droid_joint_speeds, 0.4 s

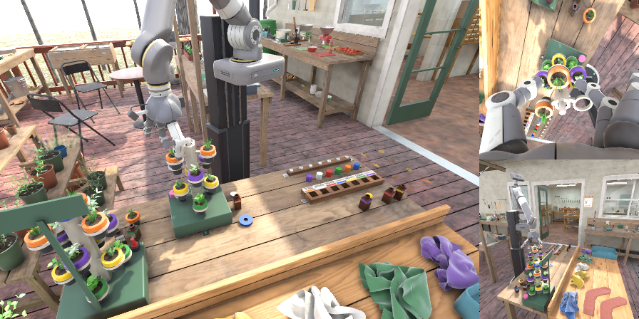R joints 83 39 24 102 -35 50 119, 296 -499 1122, 0 0 -100, -100 0 0, 63, tips 0 -44 176, 30 123 158, 0 42 178, -30 123 158. Torso joints 995. Base. Camera 965 -741 1520, -66 51 -55, 62 78 -2

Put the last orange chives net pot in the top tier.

[0.05, -0.08, 0.03, -0.05, -0.05, 0.03, -0.12, 0.58, 0.000, 0.000, 0.000, 0.000, 0.000, 0.000, 0.000, 0.000, 0.000, 0.000, 0.002, -0.003, -0.003, 0.000, 0.000, 0.000]
